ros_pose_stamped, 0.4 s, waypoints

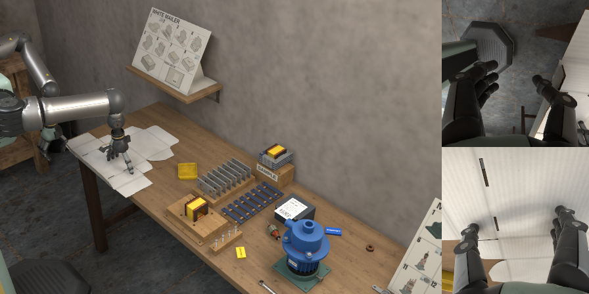R 536 -101 817, 0 0 -100, 1 100 0, 126, tips 0 -76 144, 23 74 146, 0 74 146, -23 74 146. L 336 140 849, -7 0 -100, 100 0 -7, 60, tips 0 40 145, 23 -38 146, 0 -38 146, -23 -38 146. Base. Camera -365 -1658 2160, 57 58 -58, 72 -69 2
right_pose: {position: {x: 0.5363, y: -0.1006, z: 0.8170}, orientation: {x: 0.004, y: 1.000, z: 0.002, w: 0.001}}
right_gripper: {position: 0.1261}
right_thumb: {thumb_x: 0.0000, thumb_y: -0.0761, thumb_z: 0.1445}
right_index: {index_x: 0.0230, index_y: 0.0742, index_z: 0.1464}
right_middle: {middle_x: 0.0000, middle_y: 0.0742, middle_z: 0.1464}
right_ring: {ring_x: -0.0230, ring_y: 0.0741, ring_z: 0.1463}
left_pose: {position: {x: 0.3360, y: 0.1403, z: 0.8486}, orientation: {x: -0.705, y: -0.708, z: 0.024, w: 0.028}}
left_gripper: {position: 0.0599}
left_thumb: {thumb_x: 0.0000, thumb_y: 0.0398, thumb_z: 0.1448}
left_index: {index_x: 0.0230, index_y: -0.0377, index_z: 0.1463}
left_middle: {middle_x: 0.0000, middle_y: -0.0377, middle_z: 0.1464}
left_ring: {ring_x: -0.0230, ring_y: -0.0379, ring_z: 0.1463}
base: {forward: 0.0000, left: 0.0000, turn_left: 0.000}

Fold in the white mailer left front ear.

right_pose: {position: {x: 0.5340, y: -0.1012, z: 0.8086}, orientation: {x: 0.000, y: 1.000, z: -0.004, w: -0.001}}
right_gripper: {position: 0.1174}
right_thumb: {thumb_x: 0.0000, thumb_y: -0.0690, thumb_z: 0.1467}
right_index: {index_x: 0.0230, index_y: 0.0703, index_z: 0.1479}
right_middle: {middle_x: 0.0000, middle_y: 0.0711, middle_z: 0.1479}
right_ring: {ring_x: -0.0230, ring_y: 0.0719, ring_z: 0.1473}
left_pose: {position: {x: 0.3784, y: 0.1375, z: 0.8534}, orientation: {x: -0.705, y: -0.708, z: 0.024, w: 0.028}}
left_gripper: {position: 0.0597}
left_thumb: {thumb_x: 0.0000, thumb_y: 0.0396, thumb_z: 0.1448}
left_index: {index_x: 0.0230, index_y: -0.0373, index_z: 0.1463}
left_middle: {middle_x: 0.0000, middle_y: -0.0374, middle_z: 0.1463}
left_ring: {ring_x: -0.0230, ring_y: -0.0378, ring_z: 0.1463}
base: {forward: 0.0000, left: 0.0001, turn_left: 0.000}
